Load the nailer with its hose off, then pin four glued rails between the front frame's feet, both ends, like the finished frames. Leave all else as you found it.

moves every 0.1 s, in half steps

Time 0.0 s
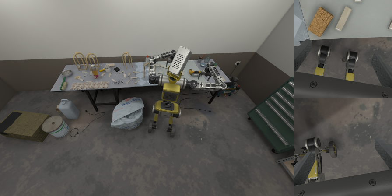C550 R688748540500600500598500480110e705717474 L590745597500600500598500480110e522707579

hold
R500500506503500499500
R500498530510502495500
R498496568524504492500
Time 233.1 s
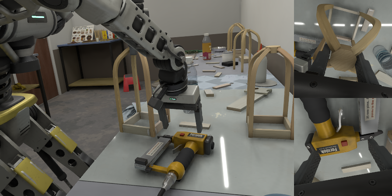C517 R518572407512597523411500545088e468479351 L490522444500600500547500588043e466443507

R490496512486504508500
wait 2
R500502500500500500500
hold
L500498500500498500500
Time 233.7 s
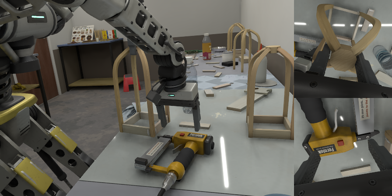C517 R517572408510598519411500546088e470477355 L491522444500600500547500588043e466443507

L500498500500486500500
R500500500 L500500500500472500500
L500500500500456500500e490484490
L500500500500444500500
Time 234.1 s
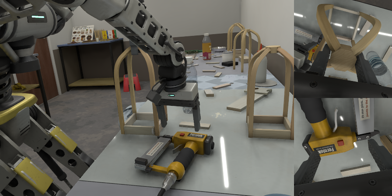C517 R517572408510598519411500546088e470477355 L491521444500600500523500597043e464441506

L500498498500436500500
L500500498500432500500
L500500500500432500500
L498500500500432500500
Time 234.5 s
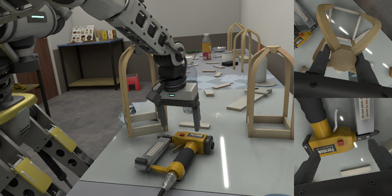C517 R517572408510598519411500546088e470477355 L490522444500600500473500596043e462438503

L500498500500432500500
L500498500502432500500
L500498498502434500500e492492488
L500500498500438500500
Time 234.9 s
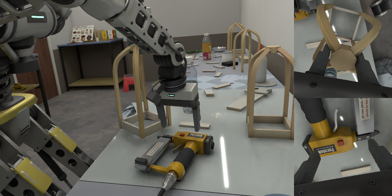C517 R517572408510598519411500546088e470477355 L490521443500600500430499572043e459434500

L502504496500452500500e502500496
L502506494500466500500e508508498
L504508490500476500500
L506508490500484500500
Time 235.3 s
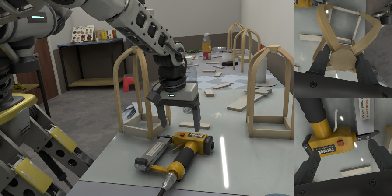C517 R517572408510598519411500546088e470477355 L491523442500600500415500553043e460435499

L504508490500488500500
L504508490500488500500
L506506492
L508506494
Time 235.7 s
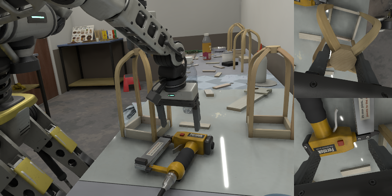C517 R517572408510598519411500546088e470477355 L492525440500600500412500547043e461436496

L506508498
L504512500
L500516500
L500520498
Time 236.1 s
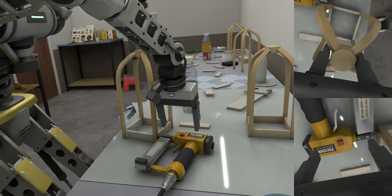C517 R517572408510598519411500546088e470477355 L493526440500600500412500547043e462437495

L500522498500500500500
hold
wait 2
R510504490510498496522
R518508480520494490500
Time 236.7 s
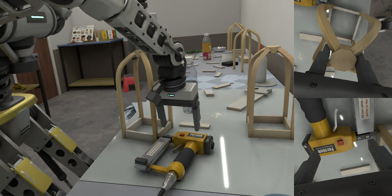C517 R517572407511597521411500546088e469478354 L493526440500600500412500547043e462437495

R522510470528490484500
R524510468534488480500
R524516466534490482500
R522524468528492484500 L502522498
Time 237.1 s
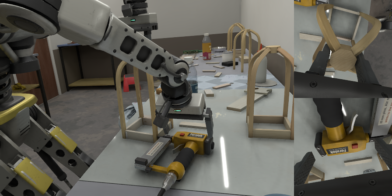C517 R522574401520588544408502539110e462489339 L493526440500600500412500547043e462437495

R514532482516494490500
R506540494506498496500
R502542502
R500538500
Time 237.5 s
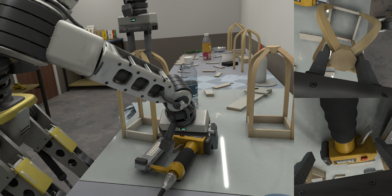C517 R524582398523583550407503537110e459499337 L493526440500600500412500547043e462437495

R500524502
R502510504500500500481
R502502504500498500500
R502502502500496500480
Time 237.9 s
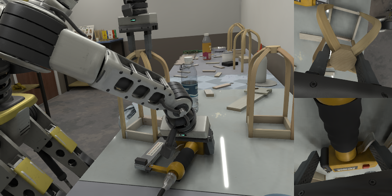C517 R524585399523583550407504537091e459501338 L493526440500600500412500547043e462437495

hold
R496502506500494502500
hold
hold
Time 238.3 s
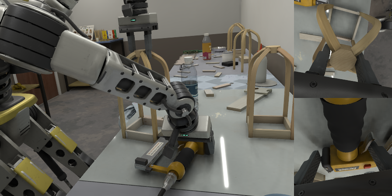C517 R525585398522583551407504536086e460501339 L493526440500600500412500547043e462437495

R496502506502502500490
R496502506502504500510
R496502506502504500505
R500502502500502500500
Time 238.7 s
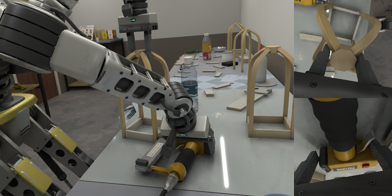C517 R524585399524583550407504538090e459501338 L493526440500600500412500547043e462437495

hold
R500498502500500500520 L500520498
R500478500e502476496 L500514500
R500454498498500502500 L498506500
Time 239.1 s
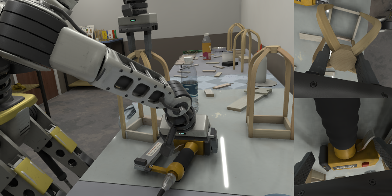C517 R524583399524583550407504538110e460499338 L493526440500600500412500547043e462437495

R494448506490502506500 L496496504
R484456516480506512500 L492486508
R478470528470510518500 L488478516
R474484534464512522478 L488476520
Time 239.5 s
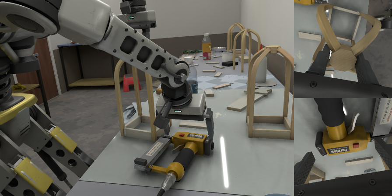C517 R521573402519591538409502541110e464485342 L491523442500600500412500547043e460435497

R474492530466512520500 L492486514
R480494524474510516500 L496494504
R490496512486504510500
hold
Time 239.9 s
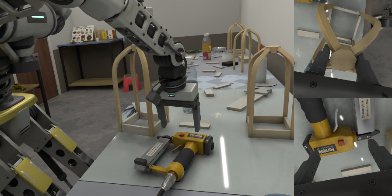C517 R517572407510598519412500547088e470477355 L490521443500600500412500547043e459434499

R498502500500500500500
hold
hold
hold
Re498506494
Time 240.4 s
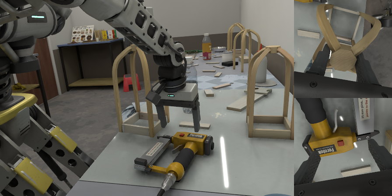C517 R517572407510598519412500547088e470477355 L490521443500600500412500547043e459434499

Re496524484
Re492546472
R500500500e490554470
Re488554476 Le500498500
